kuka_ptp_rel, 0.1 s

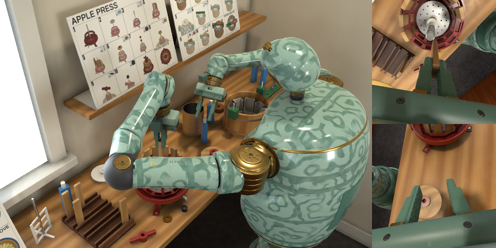R joints 90 46 -87 103 -82 75 -77, 442 -86 184, -17 63 -75, 96 27 1, 41. L joints 102 51 -75 122 -126 133 -41, 387 214 268, 0 1 -100, -90 -43 -1, 9. Torso joints 349. Base. Camera -287 916 1057, 51 -63 -59, -77 -63 1

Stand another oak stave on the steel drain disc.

L: PTP_REL {A1 -0.01, A2 -3.21, A3 0.98, A4 0.32, A5 0.34, A6 0.71, A7 4.40}
L: GRIP(0.0)
